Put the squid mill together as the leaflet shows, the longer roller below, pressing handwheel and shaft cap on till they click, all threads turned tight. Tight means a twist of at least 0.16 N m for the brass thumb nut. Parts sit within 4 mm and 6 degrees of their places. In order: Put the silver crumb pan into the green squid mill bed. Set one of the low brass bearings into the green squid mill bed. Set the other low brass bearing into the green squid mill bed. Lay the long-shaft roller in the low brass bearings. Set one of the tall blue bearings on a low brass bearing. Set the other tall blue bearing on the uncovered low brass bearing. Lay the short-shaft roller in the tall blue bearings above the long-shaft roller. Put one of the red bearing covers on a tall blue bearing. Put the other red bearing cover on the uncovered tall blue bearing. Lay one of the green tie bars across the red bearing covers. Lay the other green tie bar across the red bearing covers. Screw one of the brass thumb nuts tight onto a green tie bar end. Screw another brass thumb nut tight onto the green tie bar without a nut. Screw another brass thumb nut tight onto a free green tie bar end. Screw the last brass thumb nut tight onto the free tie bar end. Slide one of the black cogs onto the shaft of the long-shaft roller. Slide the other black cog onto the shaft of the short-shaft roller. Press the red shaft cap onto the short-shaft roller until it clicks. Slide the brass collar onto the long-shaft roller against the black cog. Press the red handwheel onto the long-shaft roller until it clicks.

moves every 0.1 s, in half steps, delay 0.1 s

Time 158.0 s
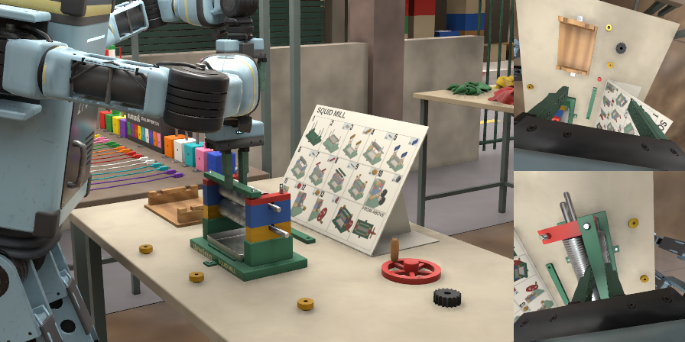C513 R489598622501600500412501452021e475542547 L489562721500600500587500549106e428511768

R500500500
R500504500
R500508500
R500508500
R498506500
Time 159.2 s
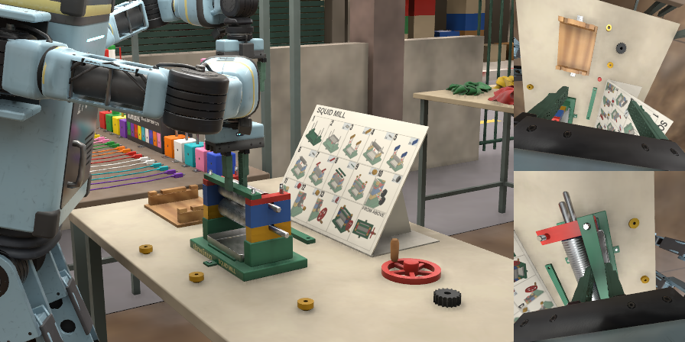C513 R489599622501600500412501452021e475543547 L489563721500600500587500549106e428511768

hold
R500500500500500500510
R500500500500500500509
hold
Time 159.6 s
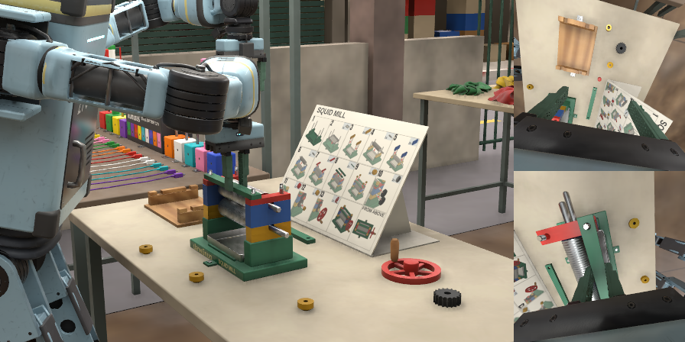C513 R489599622501600500412501452027e475543547 L489562721500600500587500549106e428511768

hold
R500496500 L501504496500500500460
R500486500 L507516488500500500460
R499468496500496498500 L515534476500500500460
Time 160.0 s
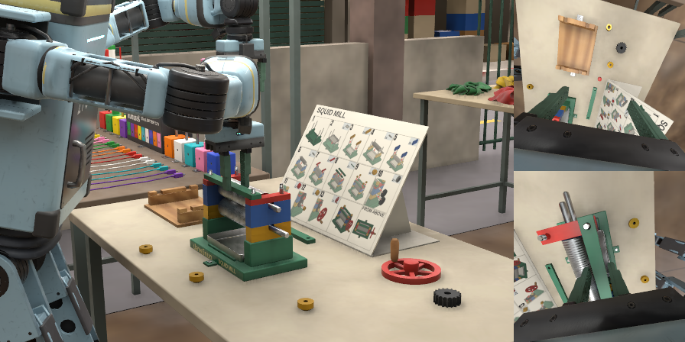C513 R489598622501600500412501452030e475543547 L489563720500600500587500549097e428511768

R502444483499488496500 L523556459500500500460
R505428462497480497500 L530574447500500500469
R507434435497476497500 L533582442e561508464
R506448414497474497500 L533584442e562512460
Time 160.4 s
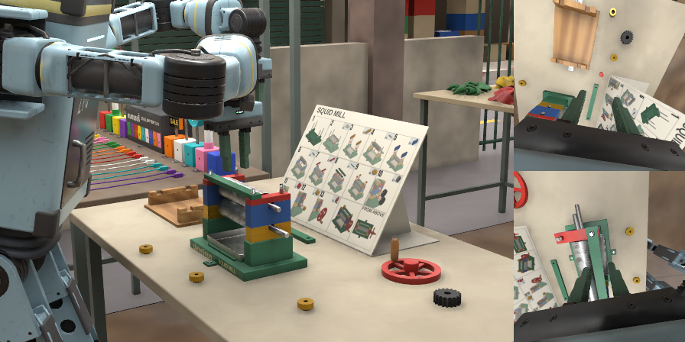C513 R489586616503600499418502443030e475537543 L495576711499600500587501549045e437512764

R503460404497474497500 L531584443e560518458
R505466402497474497500 L531584443500502500500
R505472402498472499500 L531586443
R505474402498474500500 L533586442
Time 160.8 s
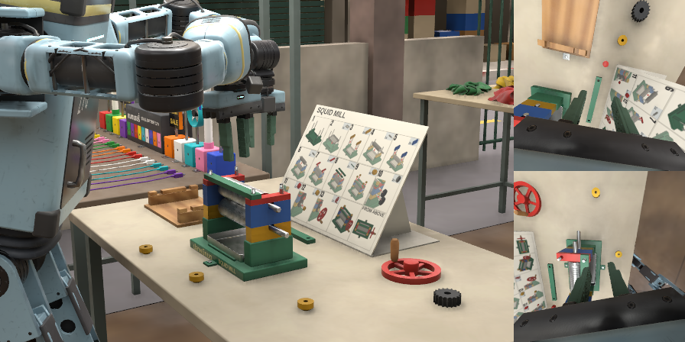C513 R490577596506600498431503427030e468531525 L501595699498600500588501548045e451516754

R504476400498474500500 L533584442500500498500
R502476401497474503500 L531582443e549538439
R502476401497474503500 L531580443e546538435
R502476401499474502500 L527570450501500498500
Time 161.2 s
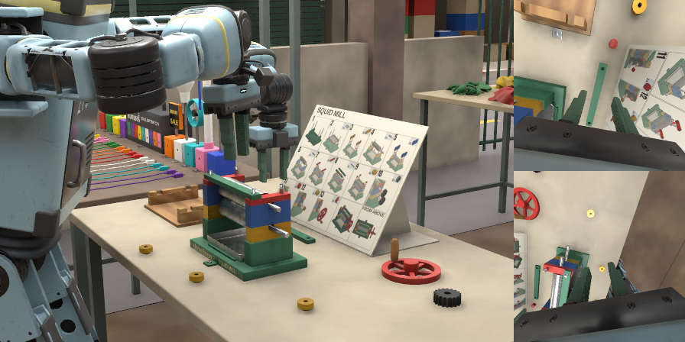C513 R491571574506600498447501415030e456529509 L508613686499600500588501548045e463525741

R500478401501474506500 L518554465501500498500
R501474403501474506500 L511530479
R502472407501476506500 L506512490
R501476419501478506500
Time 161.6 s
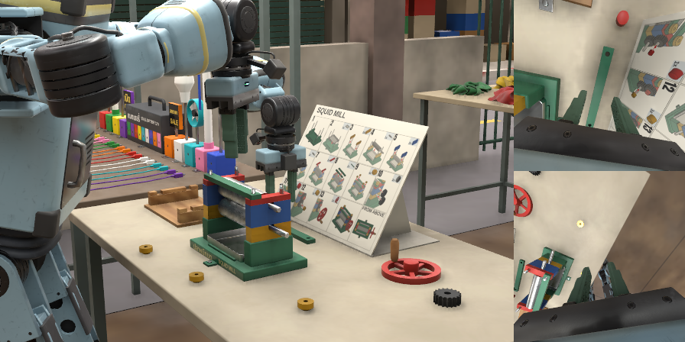C513 R491566552503600500464500407030e441527497 L512624679500600500588500548045e469532731

R502482442501484504500e469488483
R502490465499490502500
hold
R500500498
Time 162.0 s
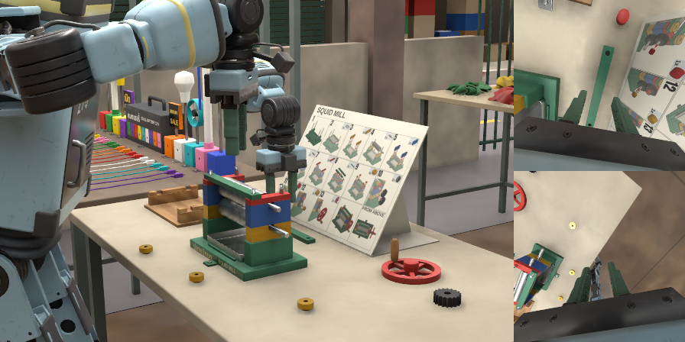C513 R491563541500600500474500403030e434525493 L512623679500600500588500548045e469532731

hold
R500500500
L498506500
L499522502
L499540502
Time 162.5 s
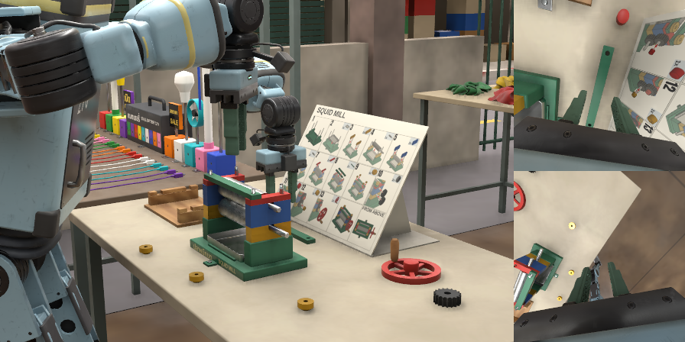C513 R491563541500600500474500403030e434525493 L512624679500600500588500548045e469533731

L498552500
L498554500500502498500
L498548500
L500534500e503516489
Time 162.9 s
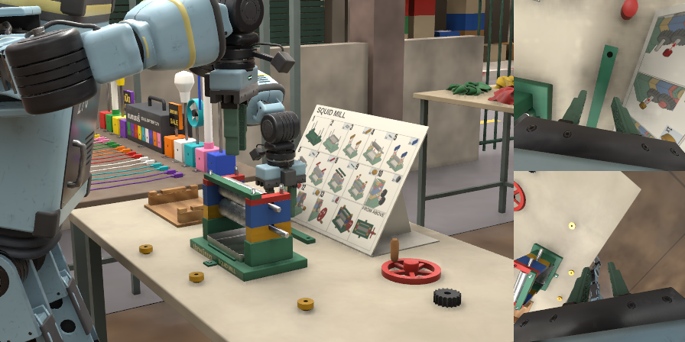C513 R491563541500600500474500403030e434525493 L512634679500600500588500548045e469539729

L500516500
hold
hold
L500500500500500500460
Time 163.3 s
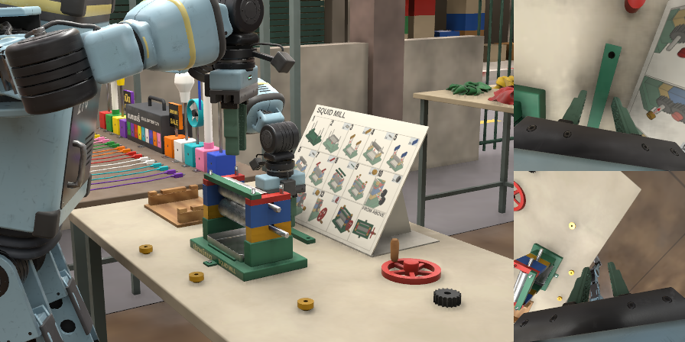C513 R491563541500600500474500403030e434525493 L512639679500600500588500547045e469541728

L500500500500500500460
L500500500500500500461
hold
hold
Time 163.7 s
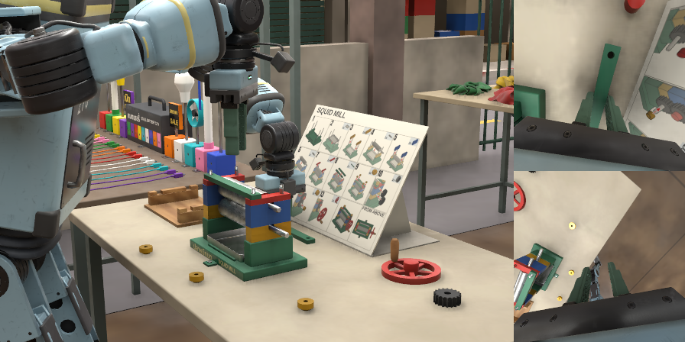C513 R491563541500600500474500403030e434525493 L512639679500600500588500547022e469541728

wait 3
L500486500
L500470498
L499442488
L494420475498500499500
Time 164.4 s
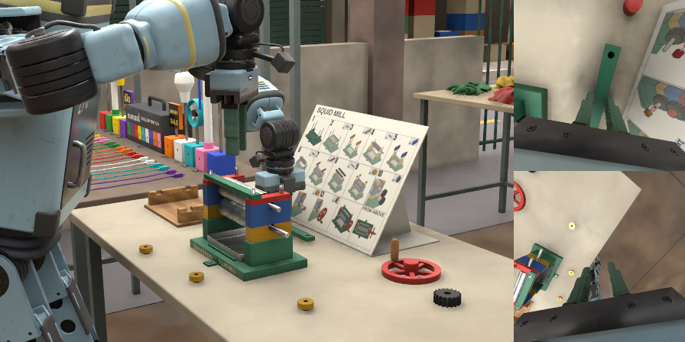C513 R491563541500600500474500403030e434525493 L512636679500600500588500547022e469540729

L491410463e501448506
L487412454498498499500e505448497
L483416449e506452490
L481418447498500499500e505456486
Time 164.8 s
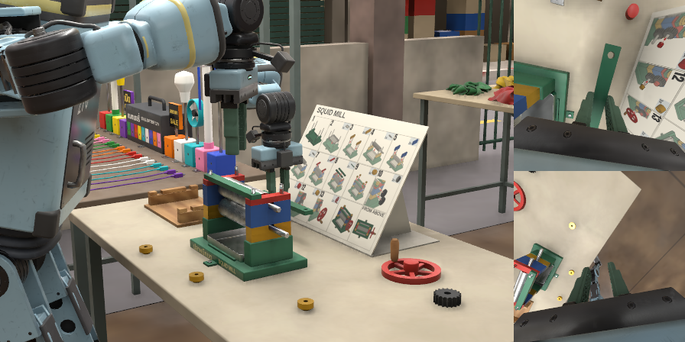C513 R491563541500600500474500403030e434525493 L510618672502600499588499548022e470529730

L478418444e506456482
L474422443e508458475
L470430437500500502500e510462467
L468438430e510466458
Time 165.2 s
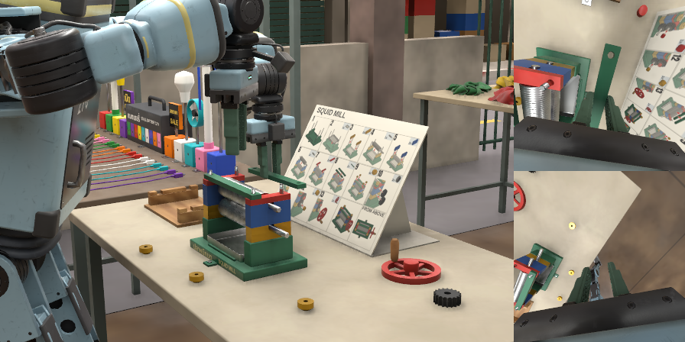C513 R491563541500600500474500403030e434525493 L505601660502600498588499548022e471520726

L465454424500500502500e514474449
L467470426e515484445
L475486442500500502500e511494454
L485492465e505496470
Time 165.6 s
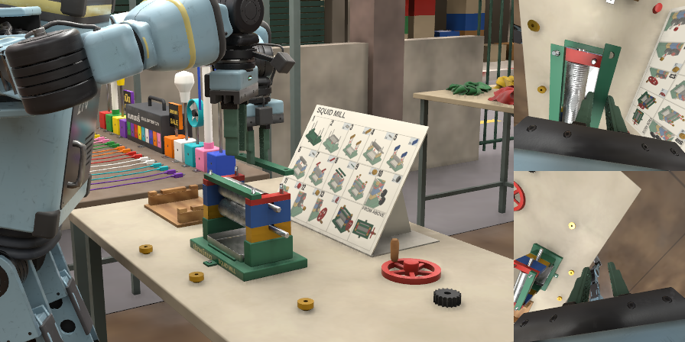C513 R491563541500600500474500403030e434526493 L498591645501600499588500548022e474514715

L492500483e503500487
hold
hold
hold
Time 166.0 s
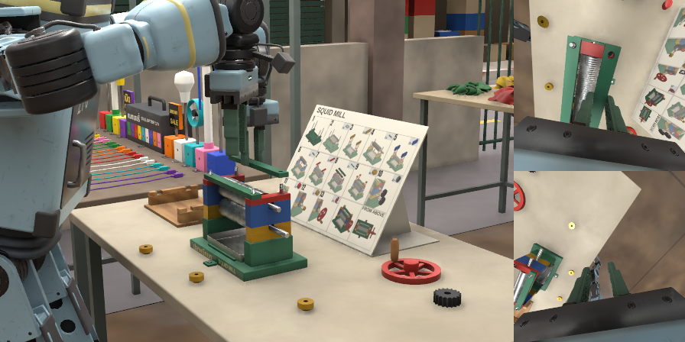C513 R491563541500600500474500403030e434525493 L495590640500600499588500548022e475514711

L500510502500498500500
L501522504
L500524502
L500520500
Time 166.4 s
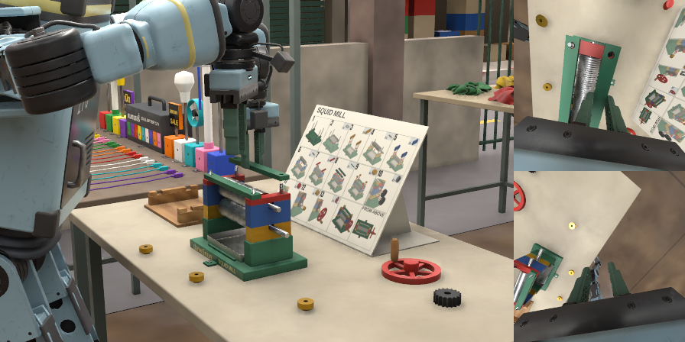C513 R491563541500600500474500403030e434525493 L496593640500600500587500549022e475515711

L500520500
L500518500
L500510500
hold
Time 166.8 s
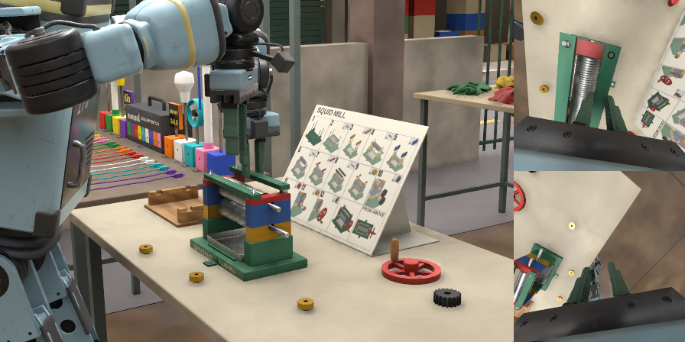C513 R491563541500600500474500403030e434525493 L496597640500600499587500549022e476518711

hold
hold
L500502500
L500506500
L500508500
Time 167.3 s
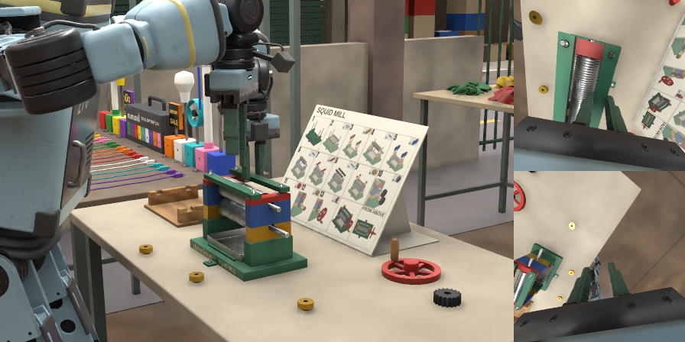C513 R491563541500600500474500403030e434525493 L496598640500600499587500549022e476519711

L500506500
L500504500
hold
hold
L500498500
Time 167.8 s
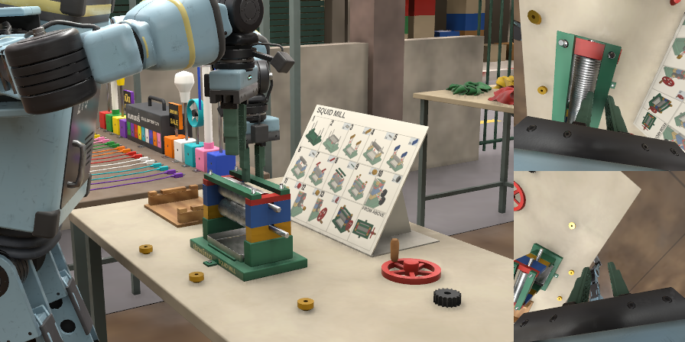C513 R491563541500600500474500403030e434525493 L496599640500600500587500549022e476519710

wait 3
L500500500500500500510
L500500500500500500509
hold
hold
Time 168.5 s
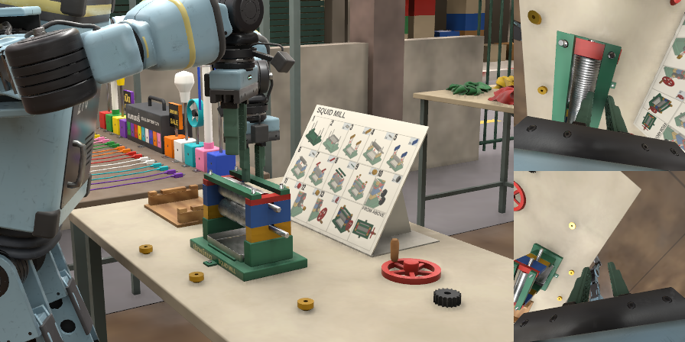C513 R491563541500600500474500403030e434525493 L496599640500600500587500549022e476519710

hold
hold
L500496500
L500484500
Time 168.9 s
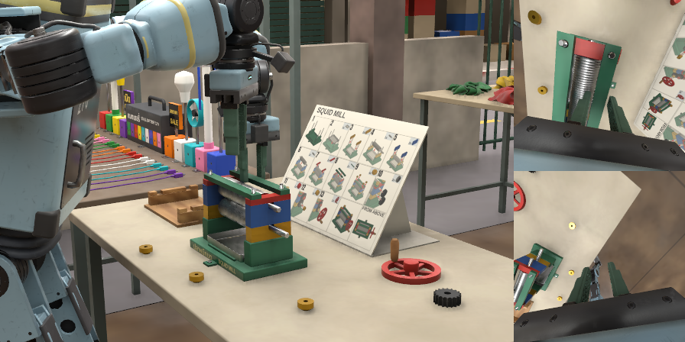C513 R491563541500600500474500403030e434525493 L496599640500600500587500549031e476519710

L500464508500496500500
L500444527500486500500
L498442552500476500500
L497466581502470500500e472470571
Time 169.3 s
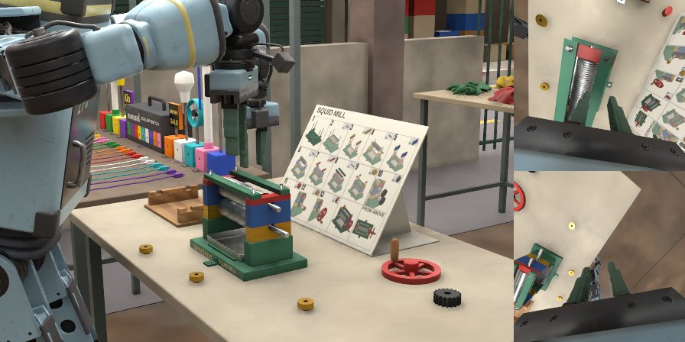C513 R491563541500600500474500403030e434525493 L496590644501600500584500555031e475516714

L496498600502466500520e466486580
L497520604502466500500e465502583
L496532602502468500500e464514579
L498542599502468500500e462520573
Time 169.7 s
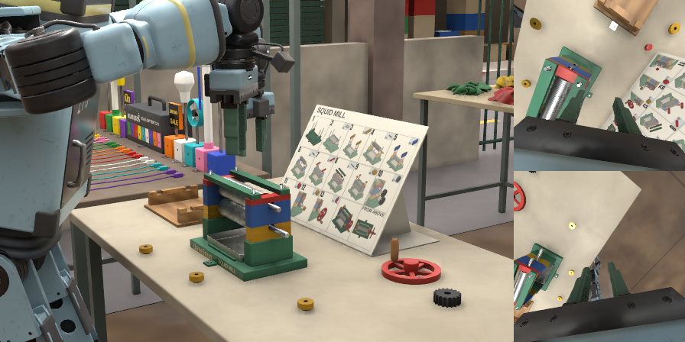C513 R491563541500600500474500403030e434525493 L495590665501600501567499574051e468512730

L499544597502468500500e459522568
L499550595500468500500e458526562
L499552595500468500500e457526558
L499554595500468500500e455526552
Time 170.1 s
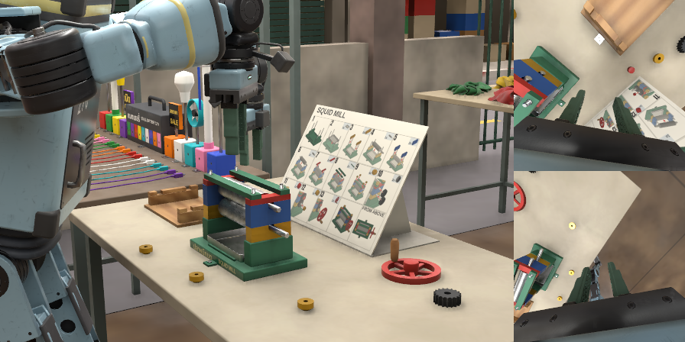C513 R491563541500600500474500403030e434525493 L495600686501600501548498588051e459517746

L500552593500468498500
L502550592500468498500
L501552595500466500500
L501550595500468500500
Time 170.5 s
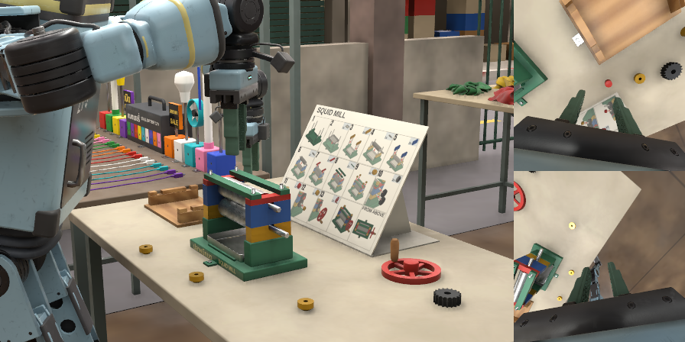C513 R491563541500600500474500403030e434525493 L495612706501600501525499597051e449523756

L500548593498468500500e464518528
L502548590498468500500e468514522
L501542580500472500500
L502530557500482500500
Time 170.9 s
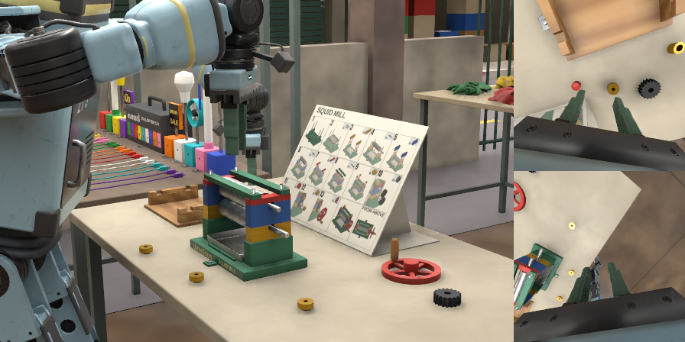C513 R491563541500600500474500403030e434525493 L495623726500600500501500600051e440528763

L502516533500490500500
L501506514500494500500
hold
hold
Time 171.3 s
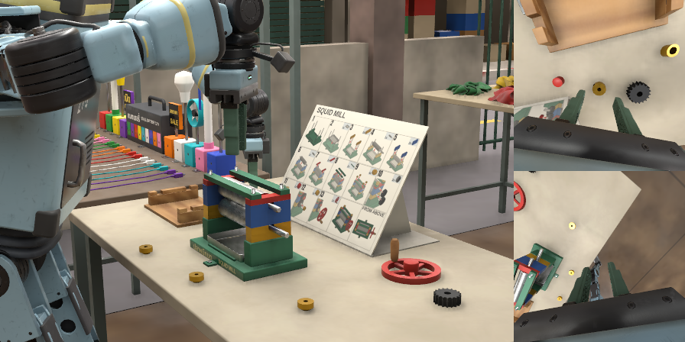C513 R491563541500600500474500403030e434525493 L495626733500600500493500600051e438530764

L500514498
L500528498
L500542498e507528494
L502548500
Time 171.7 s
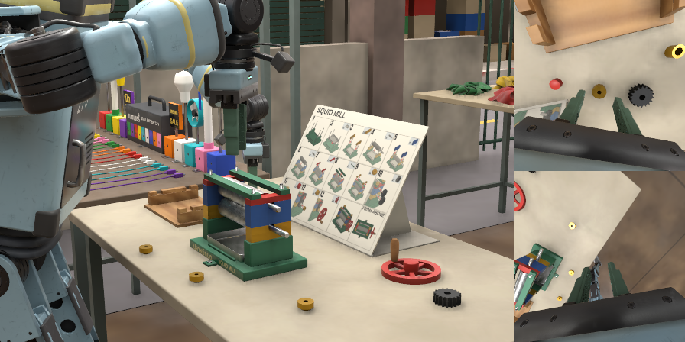C513 R491563541500600500474500403030e434525493 L495630733500600500493500600051e439531764

L500546500
L502532500
L500518500
hold
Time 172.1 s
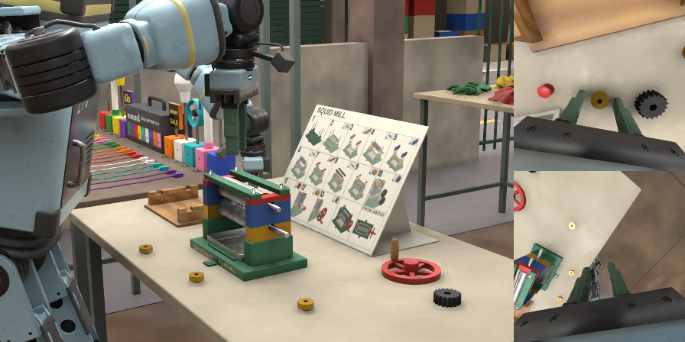C513 R491563541500600500474500403030e434525493 L495638733500600500493500600051e441537762

hold
L500500500500500500460
L500500500500500500460
L500500500500500500460
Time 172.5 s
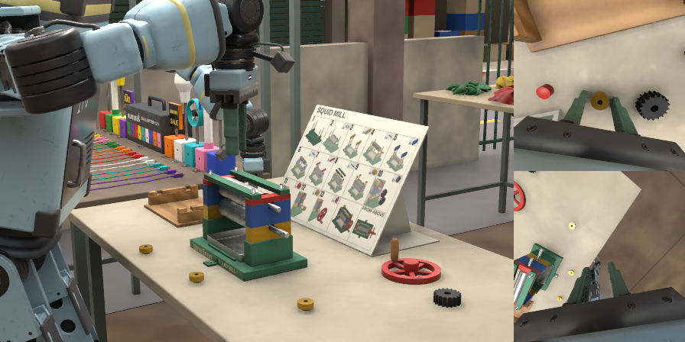C513 R491563541500600500474500403030e434525493 L495639732500600500493500600035e441537762

L500500500500500500471
hold
hold
L500482500
L499462496500496500500
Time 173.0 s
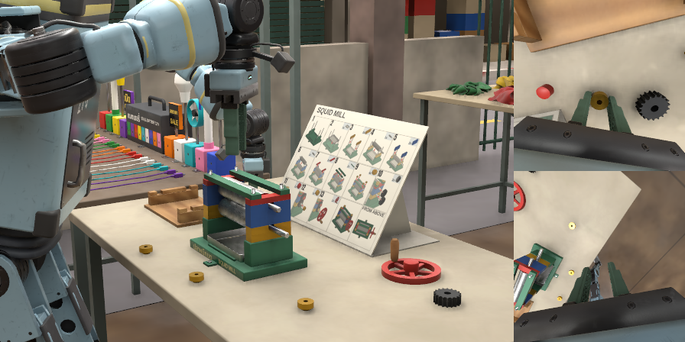C513 R491563541500600500474500403030e434525493 L495638732500600500493500600029e441537762

L498436476497484503500
L496420451495472505500
L497420431497466505500e511468495
L494430417498466507500e523470486
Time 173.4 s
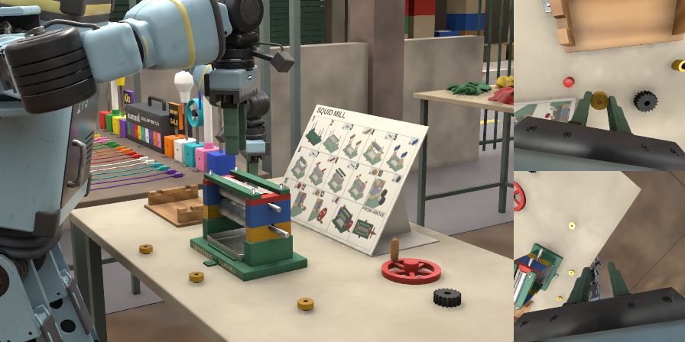C513 R491563541500600500474500403030e434525493 L494624726498600498478502598029e439533764

L494438407498468507500e530476480
L493444403499466504500e535480475
L492450399500466502500e541482467
L492452399500466502500e544480462
